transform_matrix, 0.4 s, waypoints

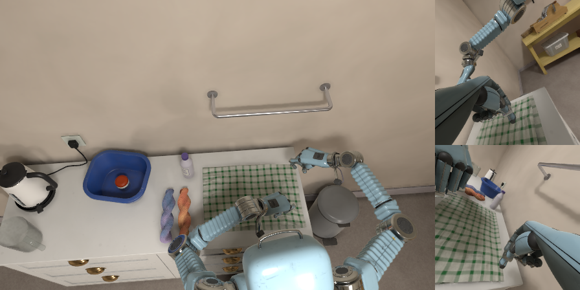R 568 -227 963, -1 0 -100, 51 86 0, 6, tips 17 67 127, 16 110 127, 6 70 81, -9 63 72, -20 61 63. L 373 -108 964, 0 1 -100, -31 95 1, 6, tips 17 -67 127, 16 -110 127, 7 -69 81, -9 -63 71, -20 -61 62. Camera -44 156 2232, 52 -2 -86, -7 -100 -2
right matrix: -0.861 0.509 -0.006 0.568 0.509 0.861 0.003 -0.227 0.007 -0.001 -1.000 0.963; gripper: 0.006; thumb: 0.017 0.067 0.127; index: 0.016 0.110 0.127; middle: 0.006 0.070 0.081; ring: -0.009 0.063 0.072; little: -0.020 0.061 0.063
left matrix: -0.951 -0.308 -0.003 0.373 -0.308 0.951 0.013 -0.108 -0.001 0.014 -1.000 0.964; gripper: 0.006; thumb: 0.017 -0.067 0.127; index: 0.016 -0.110 0.127; middle: 0.007 -0.069 0.081; ring: -0.009 -0.063 0.071; little: -0.020 -0.061 0.062

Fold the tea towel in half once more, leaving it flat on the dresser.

right matrix: -0.937 0.350 -0.003 0.648 0.350 0.937 -0.005 -0.222 0.001 -0.006 -1.000 0.972; gripper: 0.005; thumb: 0.017 0.068 0.127; index: 0.016 0.110 0.128; middle: 0.007 0.069 0.081
left matrix: -0.999 -0.033 0.000 0.383 -0.033 0.999 0.007 -0.217 0.000 0.007 -1.000 0.973; gripper: 0.005; thumb: 0.016 -0.068 0.126; index: 0.016 -0.110 0.128; middle: 0.006 -0.069 0.082
